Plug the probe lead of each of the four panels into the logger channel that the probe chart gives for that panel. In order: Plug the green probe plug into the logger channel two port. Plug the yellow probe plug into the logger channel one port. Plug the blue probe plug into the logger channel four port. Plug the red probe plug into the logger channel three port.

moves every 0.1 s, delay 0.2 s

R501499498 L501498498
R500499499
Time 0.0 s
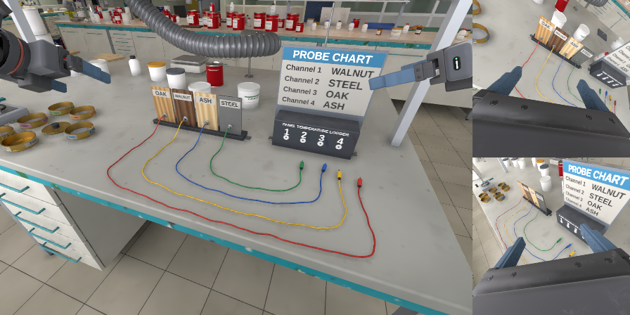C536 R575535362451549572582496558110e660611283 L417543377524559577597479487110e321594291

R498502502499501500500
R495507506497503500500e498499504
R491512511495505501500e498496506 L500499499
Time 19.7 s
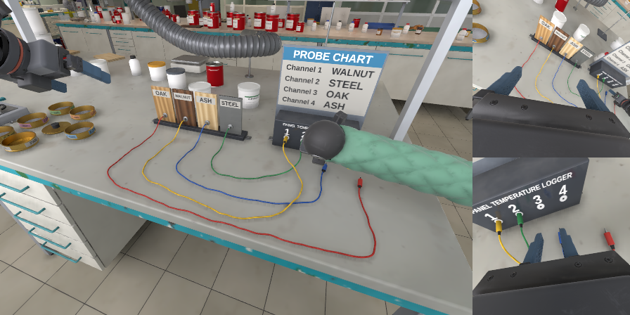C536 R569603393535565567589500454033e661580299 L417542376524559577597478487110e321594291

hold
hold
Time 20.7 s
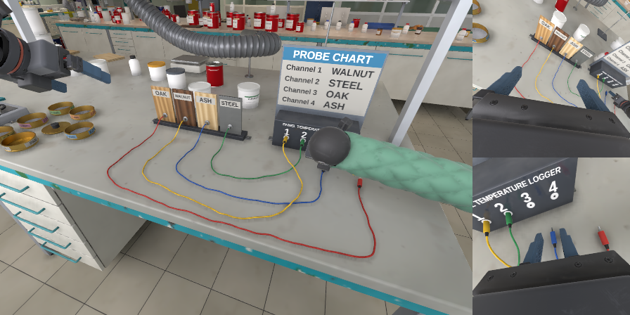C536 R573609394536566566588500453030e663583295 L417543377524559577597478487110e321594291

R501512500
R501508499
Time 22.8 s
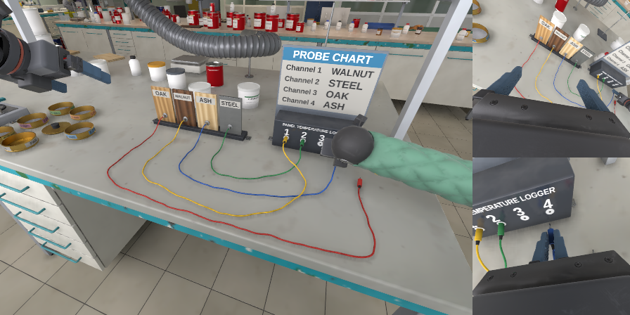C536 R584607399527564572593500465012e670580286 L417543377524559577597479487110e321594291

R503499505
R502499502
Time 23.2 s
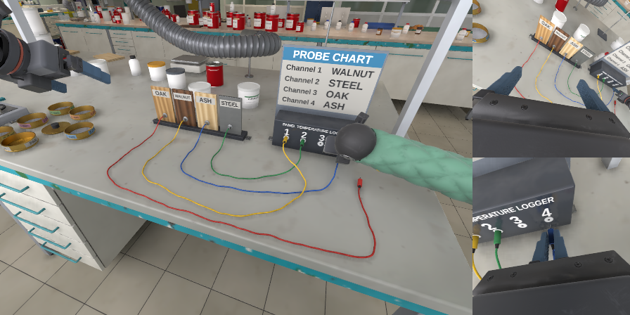C536 R585608402526564572594500465012e670580286 L417543377524559577597478487110e321594291

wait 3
R501498501e498497504
R502498503
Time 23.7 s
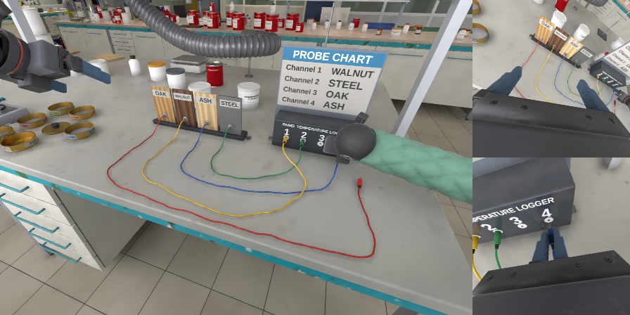C536 R585608403526564572594500465012e670580286 L417543377524559577597478487110e321594291

R502498504
R502499503
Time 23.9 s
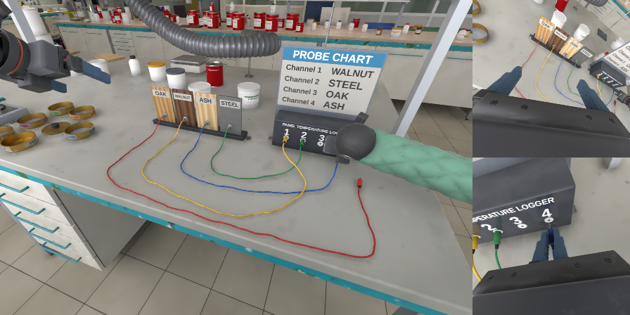C536 R585608403526564572594500465012e670579286 L417543377524559577597479487110e321594291

R503499504
R503499504
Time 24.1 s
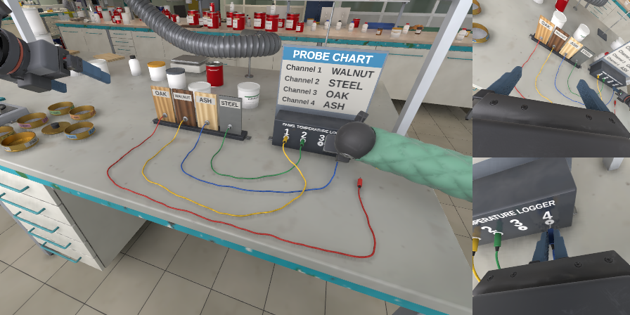C536 R586607404526564572594500465012e670579286 L417543377524559577597478487110e321594291

hold
R501498501
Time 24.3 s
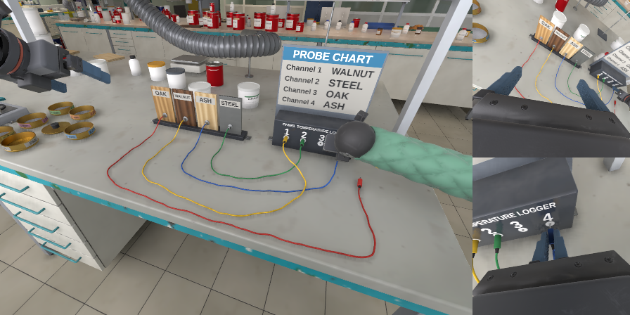C536 R586607405526564572594500465012e670579287 L417543377524559577597478487110e321594291

hold
hold
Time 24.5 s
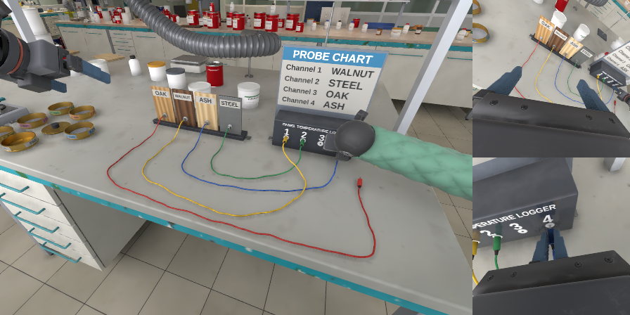C536 R586608406527564572594500465012e670579287 L417542377524559577597478487110e321594291

R502498504
R504498507
R504498508
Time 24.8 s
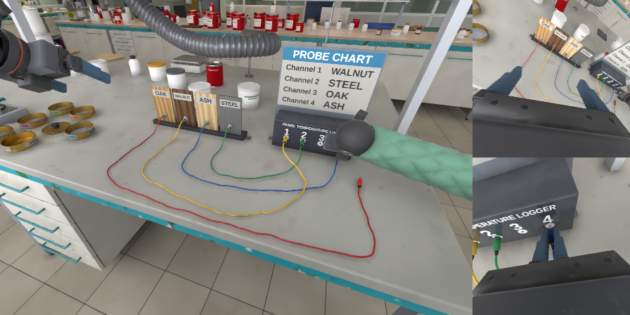C536 R586608406527565572594500465012e670579287 L417543377524559577597478487110e321594291

R504498508
R504498508
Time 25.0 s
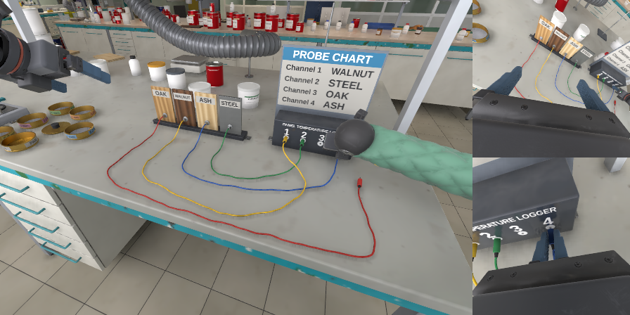C536 R587608407527565571594500465012e669579288 L417543377524559577597478487110e321594291

R502498504
R501498501
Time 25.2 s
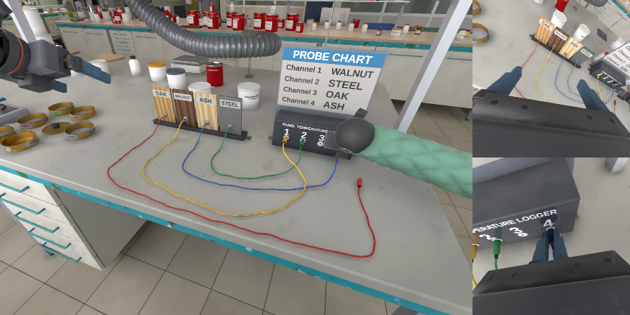C536 R587607409526565571594500465012e669579288 L417543377524559577597478487110e321594291

R500498498
R500498497
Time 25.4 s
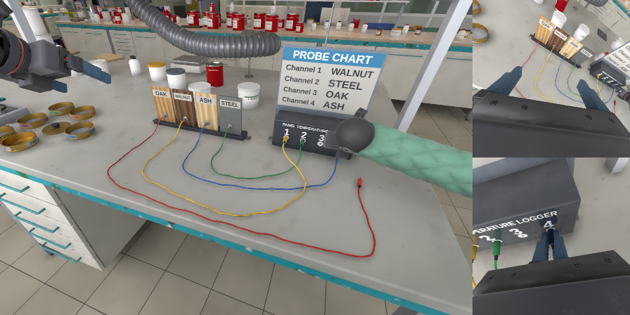C536 R587607409526565571594500465012e669579288 L417543377524559577597478487110e321594291

hold
hold
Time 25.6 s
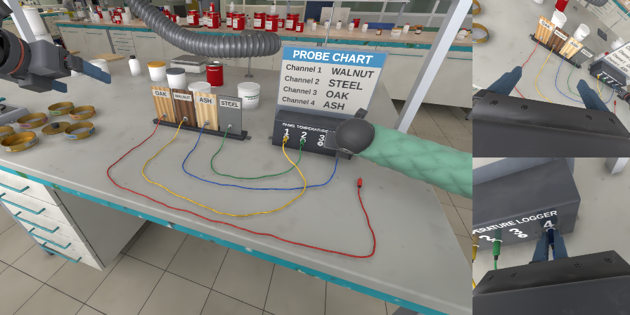C536 R587607408527564572594500465012e669579287 L417543377524559577597479487110e321594290

R500498498500499500515
hold
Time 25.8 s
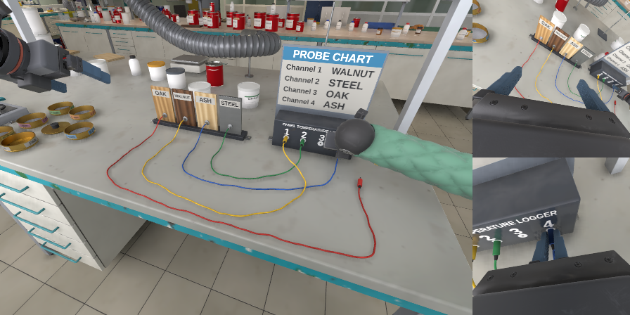C536 R587607408527564572594500465012e669579287 L417543376524559577597479487110e321594290

hold
hold
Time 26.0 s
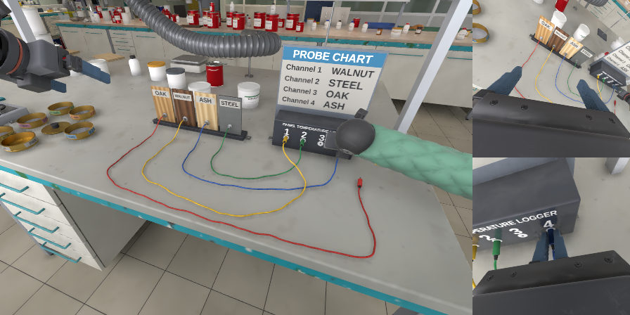C536 R587607408526564572594500466017e669579287 L417543376524559577597479487110e321594290

hold
hold
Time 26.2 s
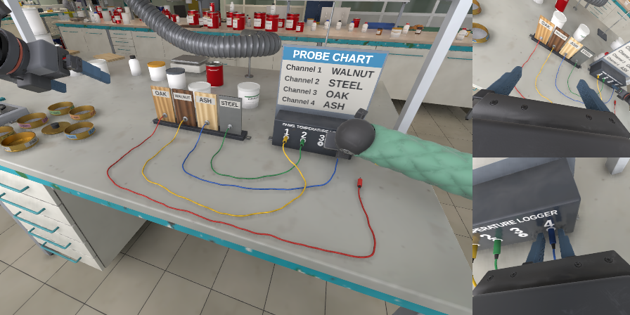C536 R587607408526564572594500466027e670579287 L417543376524559577597478487110e321594291

R500496495500501500500
R499490488500502500500
R500486480500502500503
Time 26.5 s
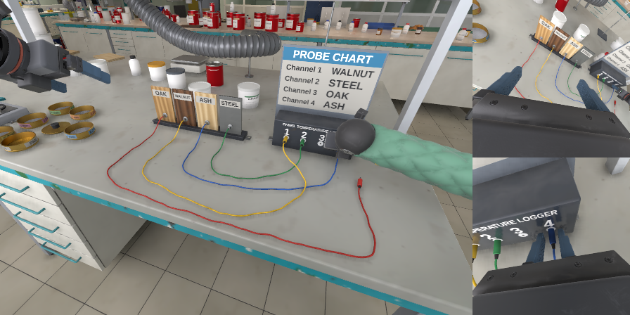C536 R587607408526564572594500466027e670579287 L417543376524559577597478487110e321594291

R501486471500503500500e506493493
R504490464499504500505
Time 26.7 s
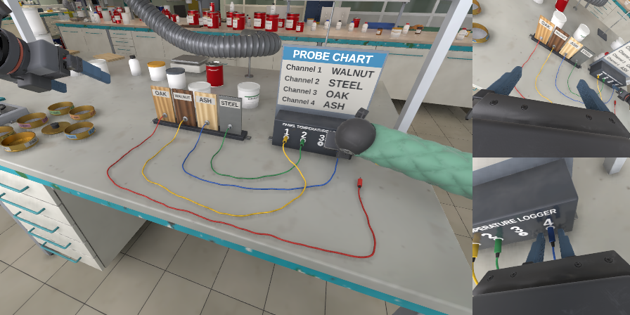C536 R587606406527564572594500465027e670578287 L417543376524559577597479487110e321594290

R508495458499504500500
R511500456499504501500
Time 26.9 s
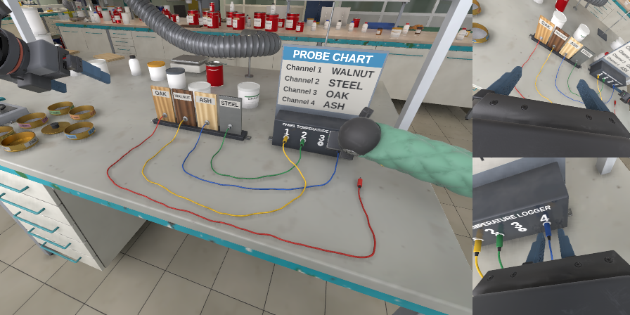C536 R587603400529564571593500463029e672577284 L417543376524559577597478487110e321594290

R511503458499504501500
R509504464499504500500e510499483
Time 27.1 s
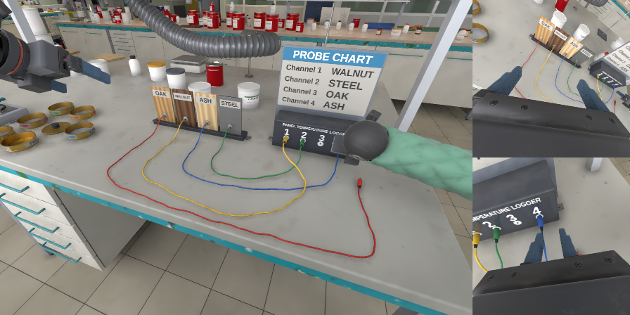C536 R589602389531565570591500459032e676577277 L417543376524559577597478487110e321594291

R507503473499503500500e506500488
R505501483499502500503e504502492
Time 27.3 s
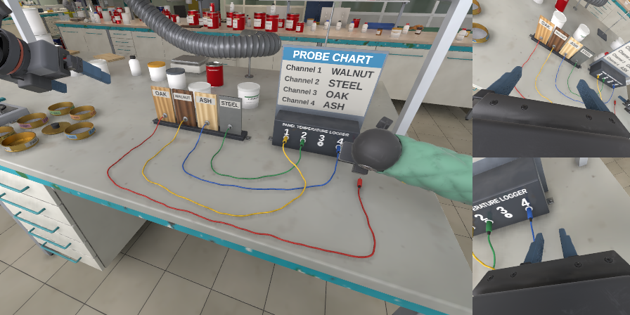C536 R591603382532565569590500457032e678577275 L417543377524559577597479487110e321594291

R503500490e501501497
R502499495
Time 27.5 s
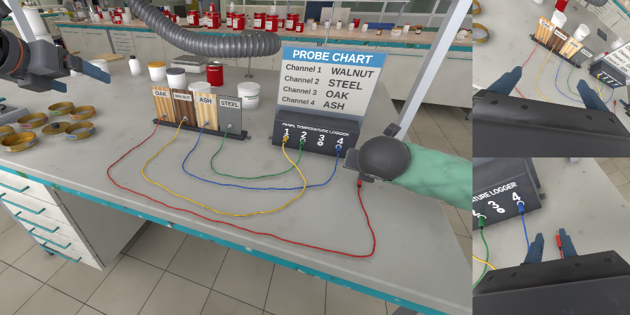C536 R592604375534566567589500455032e680577270 L417543377524559577597478487110e321594291

hold
hold
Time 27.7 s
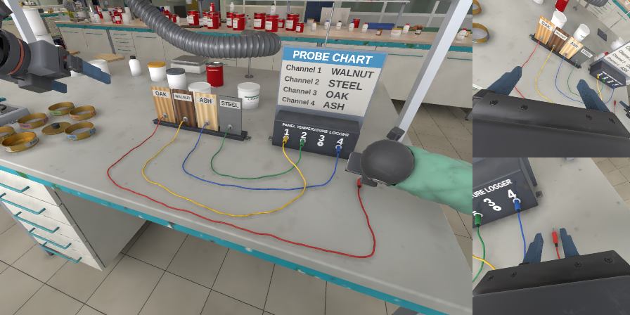C536 R593604374534566567589500455035e680577270 L417543377524559577597478487110e321594291

hold
R501503500
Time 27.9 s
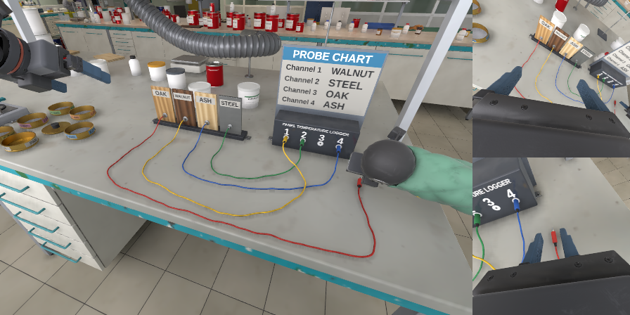C536 R593604374534566567589500455035e680577270 L417542377524559577597478487110e321594291

R503508502500500500496
R505515505
R505520506500500501492
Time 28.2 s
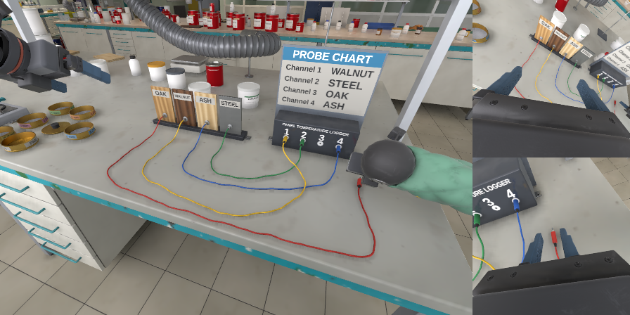C536 R593605374534566567589500455035e680577270 L417542377524559577597478487110e321594291

R504520505
R503516502
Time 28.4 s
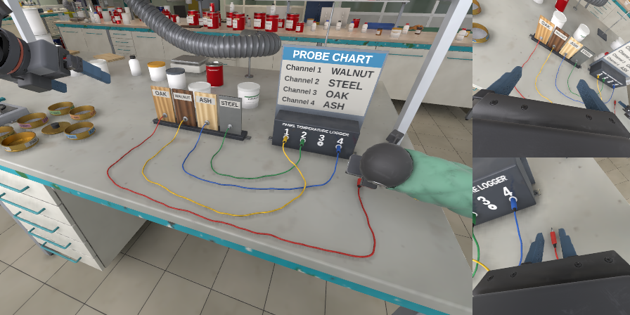C536 R594608375534566567589500455031e680578269 L417542377524559577597478487110e321594291

R501512500
R500509499e498504502
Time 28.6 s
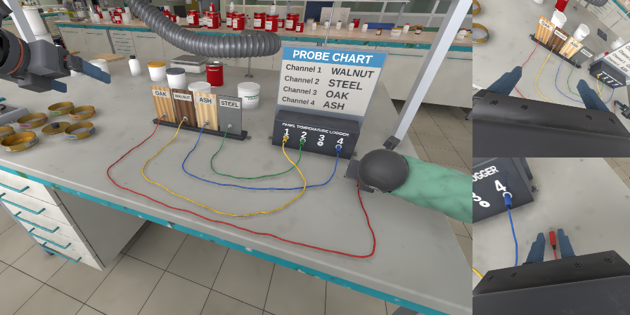C536 R595613377534567566589500455027e680581269 L417542377524559577597478487110e321594291

R500504499e499501502
R501500499501500500497e499499502
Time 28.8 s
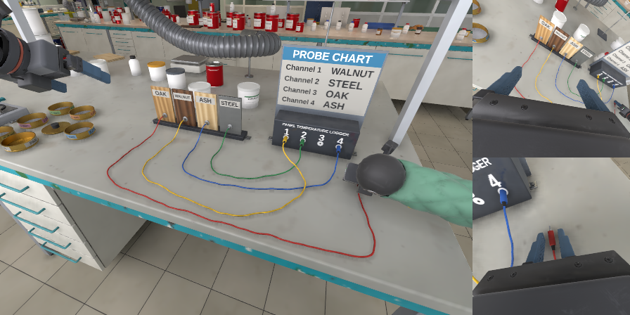C536 R595616377534567566589500455027e680583268 L417542377524559577597478487110e321594291

Re498502502
hold
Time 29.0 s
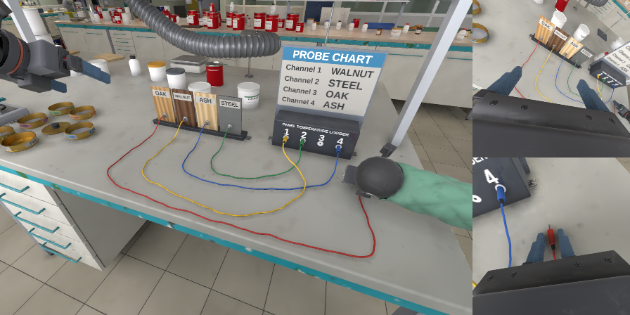C536 R595617377534566567589500455027e680582268 L417543377524559577597478487110e321594291

R500499498500500500474
hold
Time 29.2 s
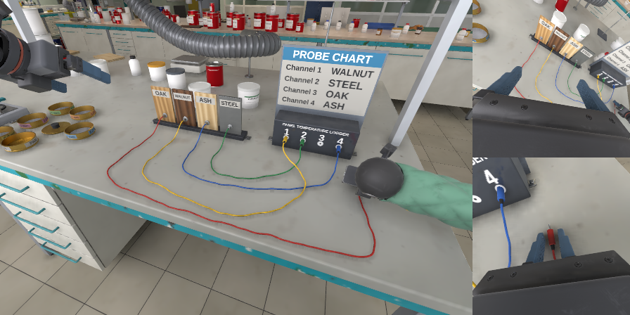C536 R595617377534566567589500454027e680582268 L417543377524559577597478487110e321594291

hold
hold
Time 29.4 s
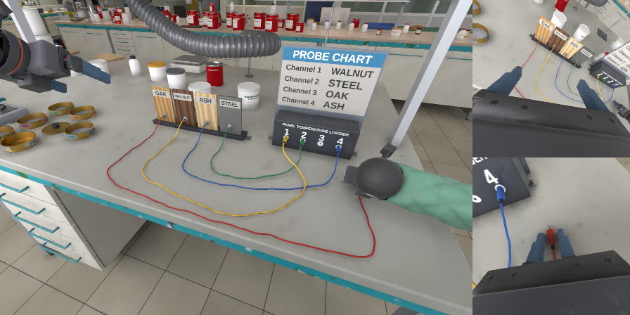C536 R595617377534566567589500454027e680583268 L417543377524559577597478487110e321594291

hold
hold
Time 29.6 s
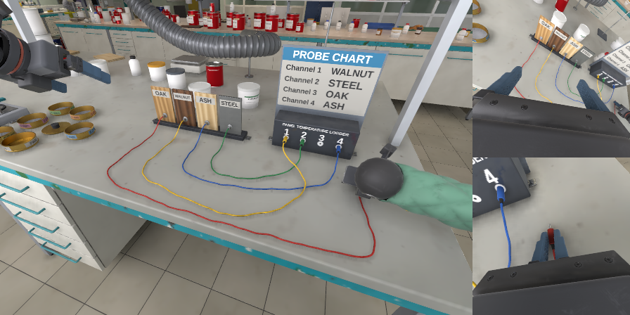C536 R595617377534566567589500454012e680583268 L417543377524559577597478487110e321594291

hold
R500491499500499500500
R499482500
R495476503500498500500
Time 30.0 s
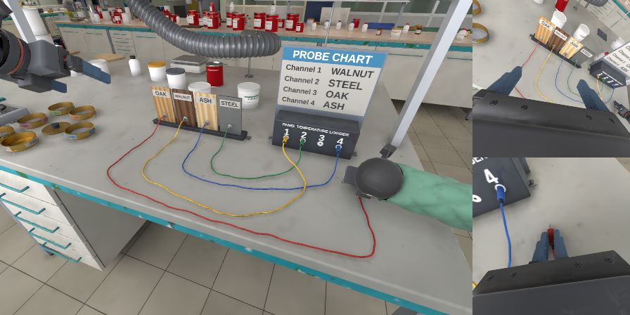C536 R595617377534566567589500454012e680583268 L417543377524559577597478487110e321594291

R490474508500497500500e495488515
R482474515501497499500
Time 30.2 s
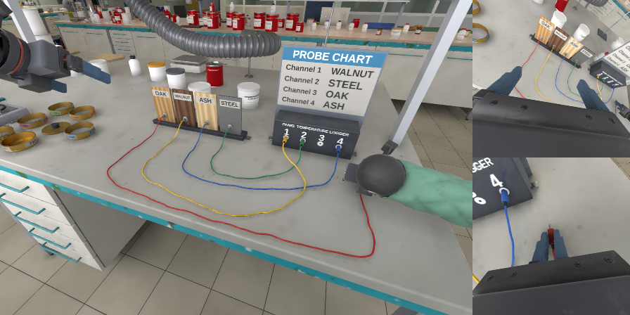C536 R594614377533566567589500455012e680581269 L417543377524559577597479487110e321594291

R473477521501497500500
R467485526501497500500
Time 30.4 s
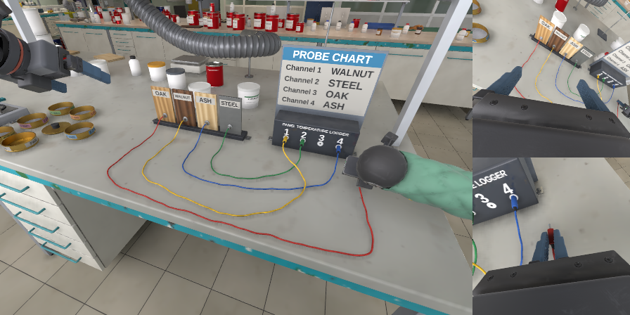C536 R591607380532566568591500458012e678577274 L417542377524559577597479487110e321594291

R465492529501496500500e474500540
R467498528501496500500e473502537
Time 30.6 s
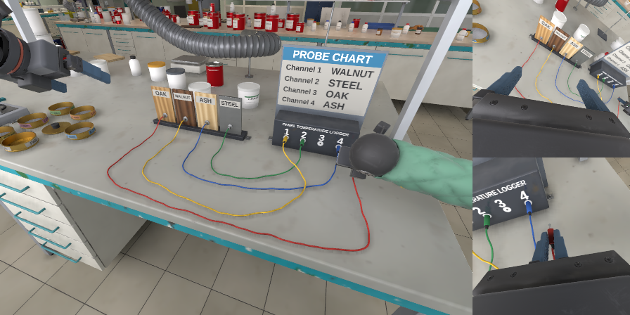C536 R587603384531566569591500459012e676577278 L417542377524559577597479487110e321594291

R472502527501497500500e475504532
R481505524501498500500e480506524
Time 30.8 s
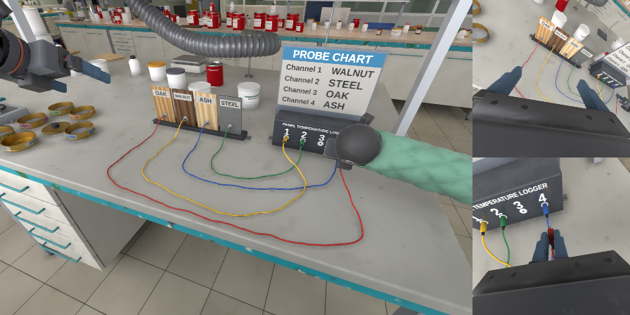C536 R579602390529565570592500462012e670577286 L417543377524559577597478487110e321594291

R490507521e485505517
R498508518
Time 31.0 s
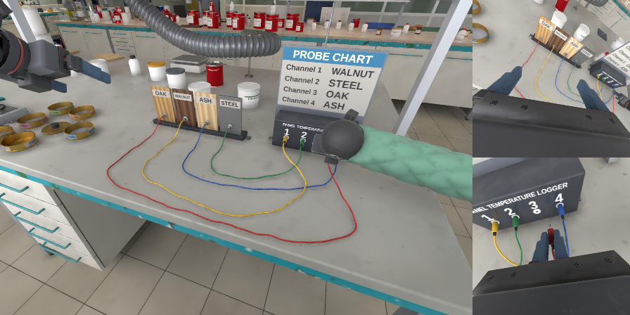C536 R572603398527565571593500464012e664578295 L417543376524559577597479487110e321594291

R502507515
R504504511
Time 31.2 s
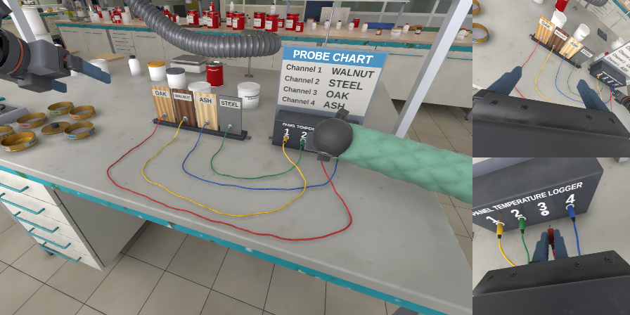C536 R570605402527565571593500464012e662579297 L417543376524559577597479487110e321594291

R504502508
R502500504
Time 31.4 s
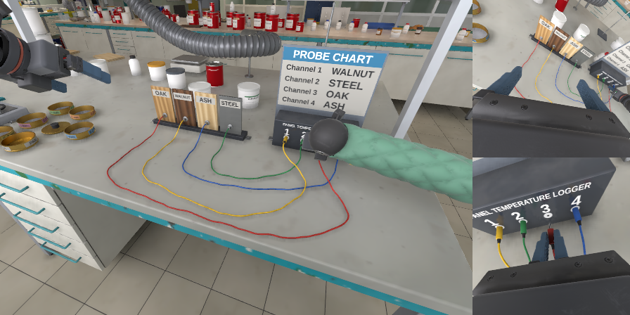C536 R570607405527565571593500464012e661579298 L417543376524559577597479487110e321594291

R501499502
hold
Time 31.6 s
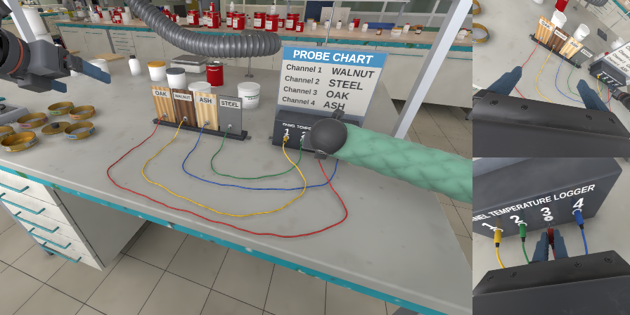C536 R571607407527565571593500464012e661580298 L417543376524559577597479487110e321594291

hold
hold
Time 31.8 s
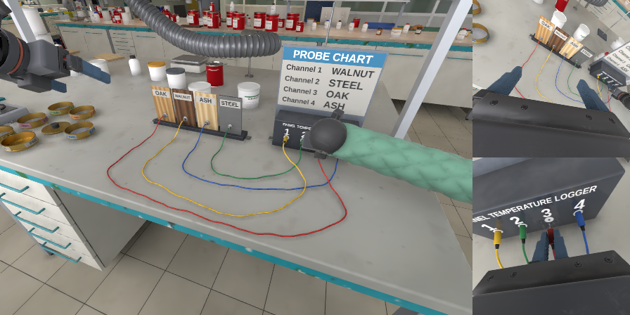C536 R571608408527565571593500465012e661580298 L417543376524559577597479487110e321594291

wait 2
R502499500500499500500
R503499502
R503498503500499500500
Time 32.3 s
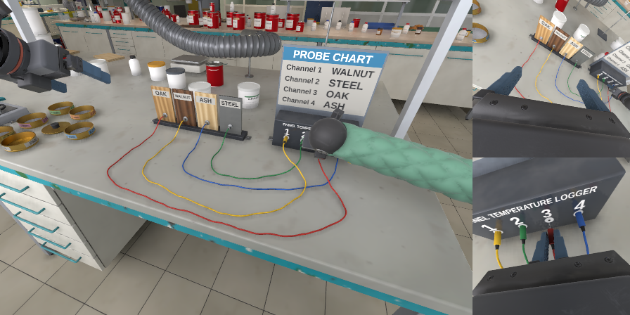C536 R571608408527565571593500465012e661580298 L417543376524559577597478487110e321594291

R503498503
R503498504
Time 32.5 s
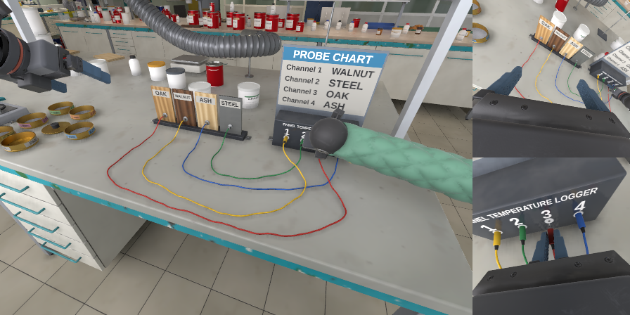C536 R572608409526565571594500465012e661580298 L417543376524559577597478487110e321594291

R502499504
hold
